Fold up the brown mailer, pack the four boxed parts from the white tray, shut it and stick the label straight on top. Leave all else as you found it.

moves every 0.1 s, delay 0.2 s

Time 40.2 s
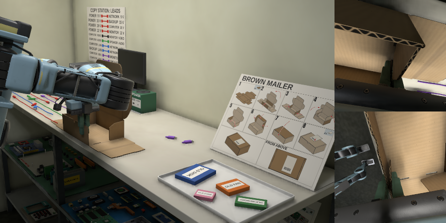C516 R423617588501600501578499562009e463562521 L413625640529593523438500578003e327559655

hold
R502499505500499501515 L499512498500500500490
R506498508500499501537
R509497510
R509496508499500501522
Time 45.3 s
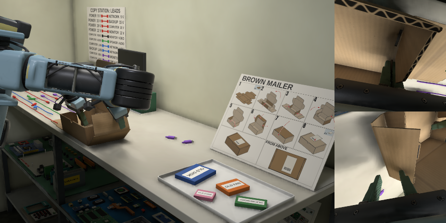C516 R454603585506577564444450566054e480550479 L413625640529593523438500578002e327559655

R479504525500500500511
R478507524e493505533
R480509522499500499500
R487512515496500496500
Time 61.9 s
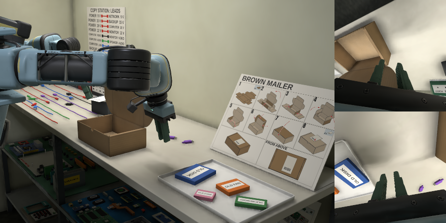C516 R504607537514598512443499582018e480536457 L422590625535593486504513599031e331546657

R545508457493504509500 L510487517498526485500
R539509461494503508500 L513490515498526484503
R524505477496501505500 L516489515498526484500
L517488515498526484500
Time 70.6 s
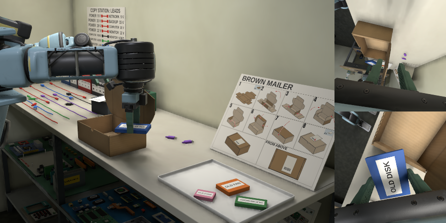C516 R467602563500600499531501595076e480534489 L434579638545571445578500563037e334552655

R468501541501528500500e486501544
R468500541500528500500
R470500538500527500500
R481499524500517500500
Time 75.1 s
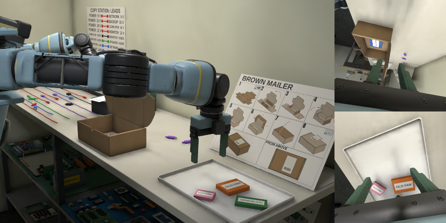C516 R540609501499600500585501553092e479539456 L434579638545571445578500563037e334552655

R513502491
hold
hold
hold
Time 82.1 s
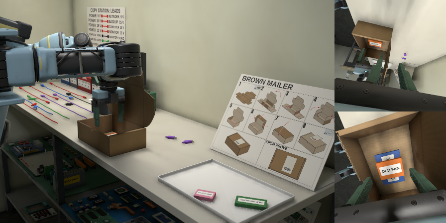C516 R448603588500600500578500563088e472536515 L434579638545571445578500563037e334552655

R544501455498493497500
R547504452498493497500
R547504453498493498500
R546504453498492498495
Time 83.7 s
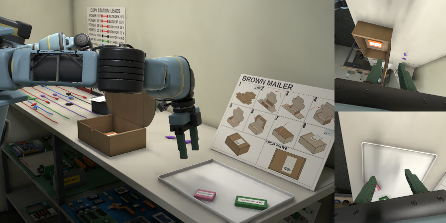C516 R523606507517598493545499589065e476535446 L434579638545571445578500563037e334552655

R546504453498492497500e495504488
R547502453499492497495e497503493
R546505453498493497500e500505500
R543503457498494497500e502505505
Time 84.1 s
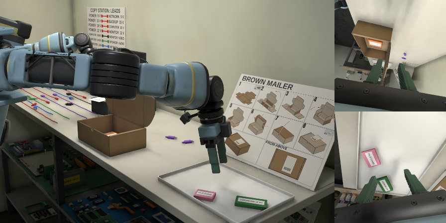C516 R543608486521597493534500594060e474536441 L434579638545571445578500563037e334552655

R526502473499496498500e502503504
R509501492
R501499501
hold
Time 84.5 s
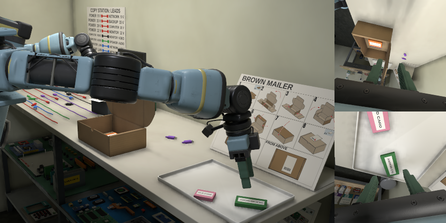C516 R554609474524597493529500596060e475537442 L434579638545571445578500563037e334552655

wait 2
R500501501
hold
R500500501
hold
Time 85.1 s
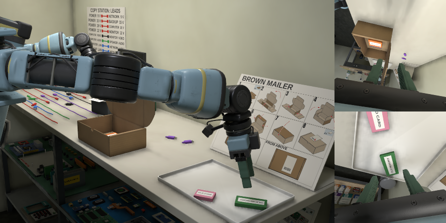C516 R554609474524597492529500596060e475537442 L434579638545571445578500563037e334552655

hold
R505520499
R509538497500499500500
R507539497
R503525499
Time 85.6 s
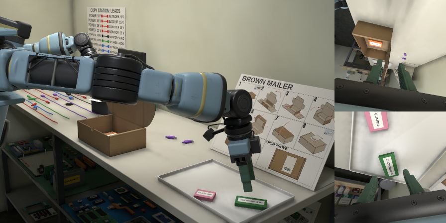C516 R557619473524597492528501596060e476541446 L434579638545571445578500563037e334552655

R500512500
hold
hold
R500500500500500500494
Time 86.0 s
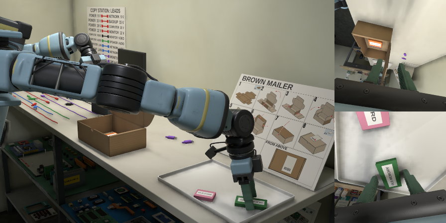C516 R557624473524597493528500596060e477544448 L434579638545571445578500563037e334552655

hold
R500500500500500500494
hold
R500500500500500500494
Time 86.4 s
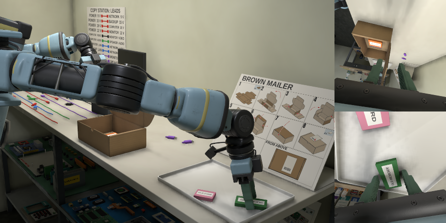C516 R557624473524597493528500596048e477544448 L434579638545571445578500563037e334552655

hold
R500500500500500500494
hold
hold
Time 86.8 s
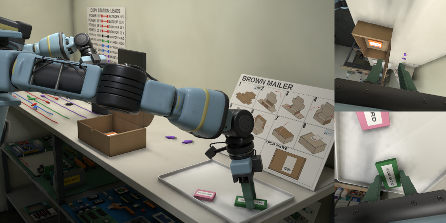C516 R557624473524597493528500596041e477544448 L434579638545571445578500563037e334552655

hold
R500480500500500500494
R499460501
R498452502
R495457504
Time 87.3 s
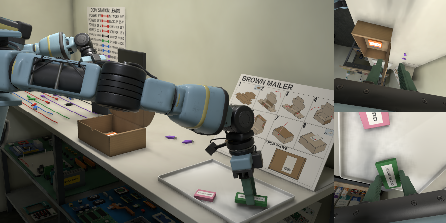C516 R557615473525597493528500596041e476541446 L434579638545571445578500563037e334552655

R485468514500502501500
R473482526501503503500
R462492536501504504500e497491495
R456498541501505504500
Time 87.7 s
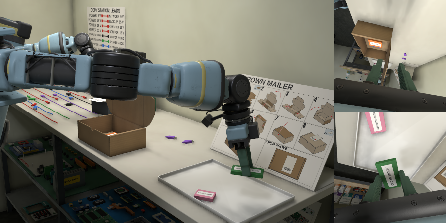C516 R551602479523597493530500595041e474535441 L434579638545571445578500563037e334552655

R453500543502505504500
R452502544502505505500
R453502544502505505500
R453502545502504505500
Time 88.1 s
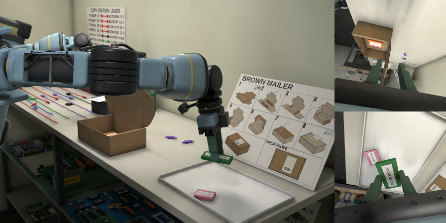C516 R531601498518598494537499593041e474534442 L434579638545571445578500563037e334552655

R453500544502504504500e506496517
R452500544502505504500e507494522
R453501544502505504500e507495525
R453501544501505505500
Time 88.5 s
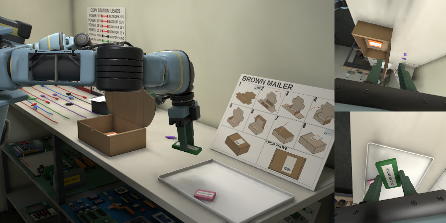C516 R511601517512599496543499590041e477532449 L434579638545571445578500563037e334552655

R453501544501505505500
R453501544502504504500
R453500544502504504500
R453500544502505504500e503498540
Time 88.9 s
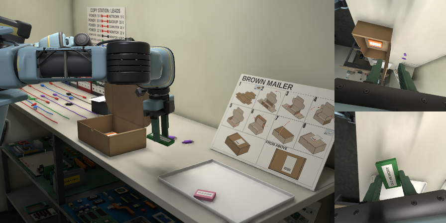C516 R491602537505600497550500587041e480532463 L434579638545571445578500563037e334552655

R456500544501506502500
R458500545499507500500
R460500545497509497500
R462501545494511494500
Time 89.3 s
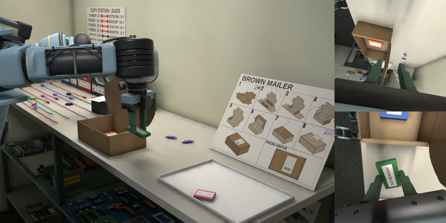C516 R473602556502600498557501582041e481532482 L434579638545571445578500563037e334552655

R463500546493512492500
R463499546494512492500e471495568
R463499545494511492500
R466499542494510492500
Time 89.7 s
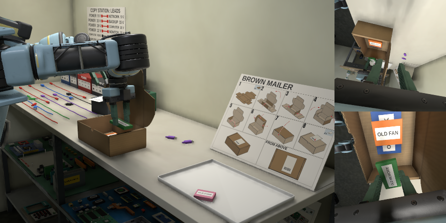C516 R455602579512598485572502569041e473531511 L434579638545571445578500563037e334552655

R478501526496507495500
R493500509
hold
hold
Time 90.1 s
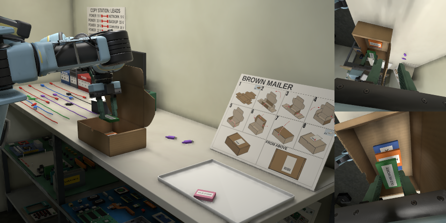C516 R447602588516596479578500563041e462531528 L434579638545570445578500563037e334552655

hold
hold
R500513500
R501527499
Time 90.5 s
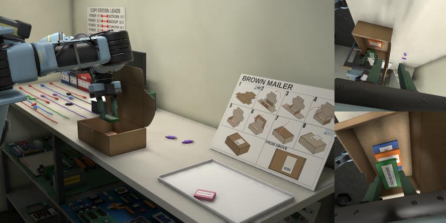C516 R448602588516597480578500563041e463531528 L434579638545571445578500563037e334552655

R501534499
R501531500
R499524500
R499515500500499500514
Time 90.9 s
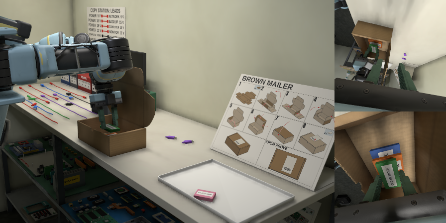C516 R448616588516597479578501563041e462538529 L434579638545571445578500563037e334552655

R500507500
hold
hold
hold
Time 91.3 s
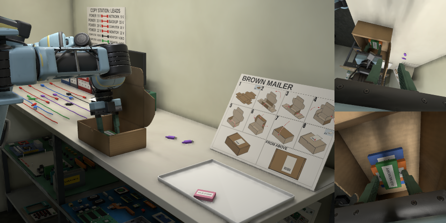C516 R448618588516597480577501564055e462541529 L434579638545571445578500563037e334552655

hold
hold
hold
R501500499
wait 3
R500478500
R501457499
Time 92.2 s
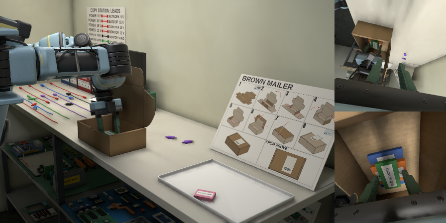C516 R448618588516597480577501564055e462541529 L434579638545571445578500563037e334552655

R505454493502502501500
R511467484503503502500
R525482470505505504500
R535496458507508506500e534494441
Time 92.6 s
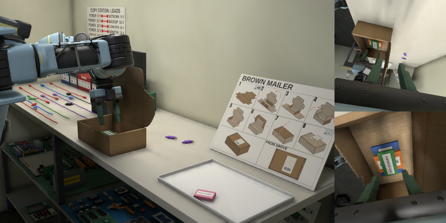C516 R450602584515597482579500562055e467531523 L434579638545571445578500563037e334552655

R539503451509509506500
R539503451509509506500
R539504451508510506500
R540504452507511505503
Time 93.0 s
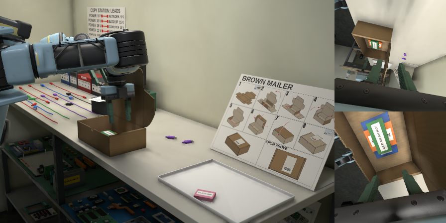C516 R466601564505600493586499552055e479530494 L434579638545571445578500563037e334552655

R541505451504514503500
R542505450501517501500e500502446
R541506450500518500500e496500451
R541506450499518500505
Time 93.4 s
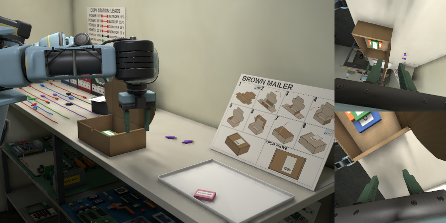C516 R483603543500600500594500533058e481533467 L434579638545571445578500563037e334552655

R542505450499518500500
R542507449499518500500
R542506450500518499500
R542506450500518499505
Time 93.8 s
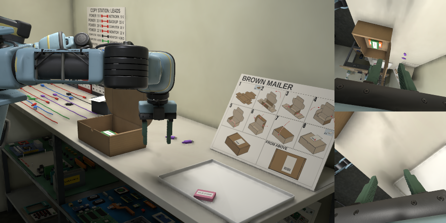C516 R498605524499600500600501510063e477535449 L434579638545571445578500563037e334552655

R542506450500518500500e491501477
R542506451500518500500
R541506451500518500500
R538506453499517500500
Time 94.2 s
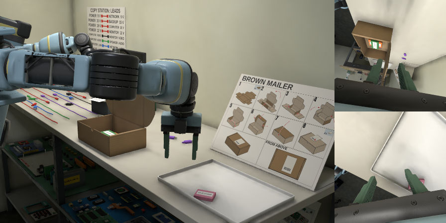C516 R516608502499600500598501483068e473536438 L434579638545571445578500563037e334552655

R524503471499511499500
R508501490500504499503
hold
hold
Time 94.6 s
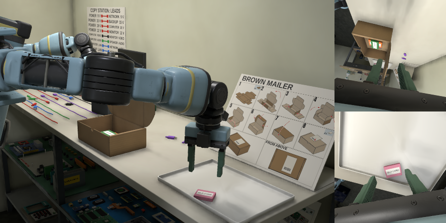C516 R528610486500600500593500463071e472537436 L434579638545571445578500563037e334552655

hold
hold
R501520500499499500500
R502538499
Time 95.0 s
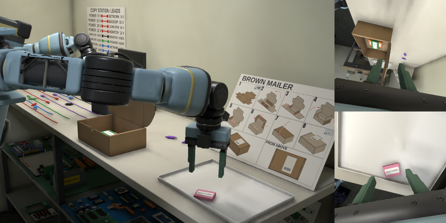C516 R528610486500600500593500463071e472537436 L434579638545571445578500563037e334552655

R502537498
R501524499
R500512500
R499504500
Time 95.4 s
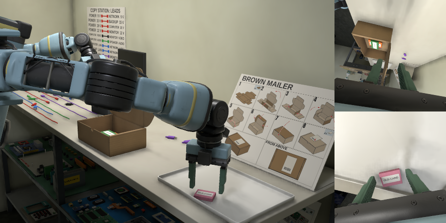C516 R529624485500600499593500464071e473541439 L434579638545571445578500563037e334552655

hold
R500500500500500500494
hold
R500500500501500500494
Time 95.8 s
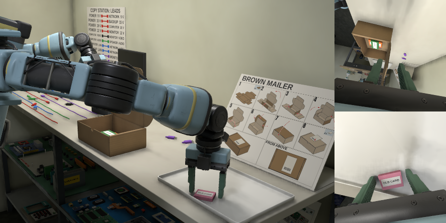C516 R528624485500600499593500464065e473542439 L434579638545571445578500563037e334552655

hold
R500500500500500500494
hold
R500500500500500500494
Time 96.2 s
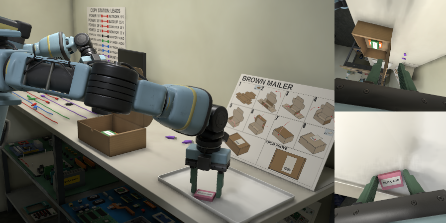C516 R528624485500600500593500464053e473542439 L434579638545571445578500563037e334552655

hold
hold
hold
R500479500500500500494e499490496
R500459501
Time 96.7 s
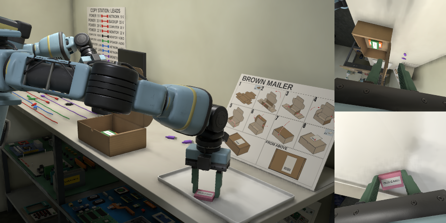C516 R528624485500600500593500464051e473542439 L434579638545571445578500563037e334552655

R499451502
R495456505499499500500
R486468516499495501500
R476481530500491501500
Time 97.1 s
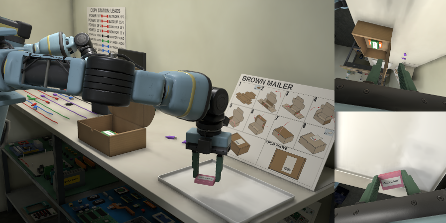C516 R528608486500600500593500464051e471536435 L434579638545571445578500563037e334552655

R468492541500488500500
R463498546500486500500e507495515
R460501548500485501500e509494521
R460500549500486501500
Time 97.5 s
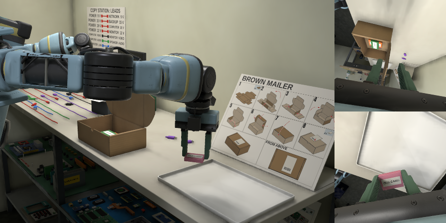C516 R517601500500600500598500478051e473534439 L434579638545571445578500563037e334552655

R460501549500486500500
R460502548501486500500
R460501548501486500500
R460500548500486501500e509496541
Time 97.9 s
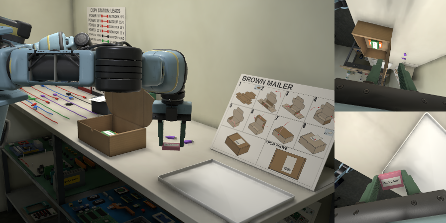C516 R498601524500600500600500502051e478533451 L434579638545571445578500563037e334552655

R460500549500486501500e507495545
R460500549500486500500e504497547
R461500549501486500500e501498548
R460502548500486500500
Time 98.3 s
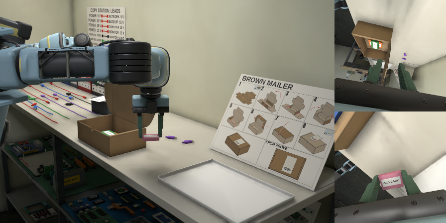C516 R484601543500600499598500521051e481532470 L434579638545571445578500563037e334552655

R460501548500486500500
R460500548501485500500
R460500548501485501500
R460501548501486500500e483501553
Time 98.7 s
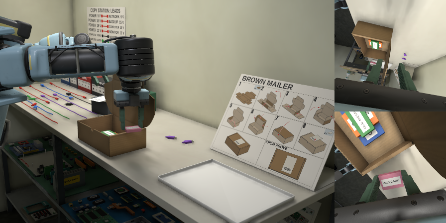C516 R467602564500600499591500541051e480532492 L434579638545571445578500563037e334552655

R461500548501486500500e479500552
R463500545500487500500
R476500528500492500500
hold
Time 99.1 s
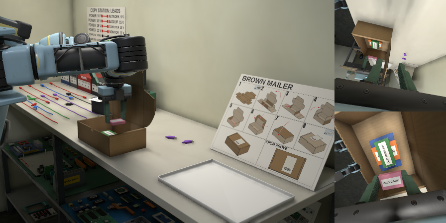C516 R450602585500600499580500560051e471533515 L434579638545571445578500563037e334552655

R501500500
R501500499
R500502500
R500511500
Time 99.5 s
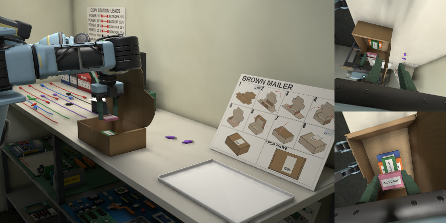C516 R446602590500600500577500563051e470534518 L434579638545571445578500563037e334552655

R500521500
R500526500
R501524500
R500519500
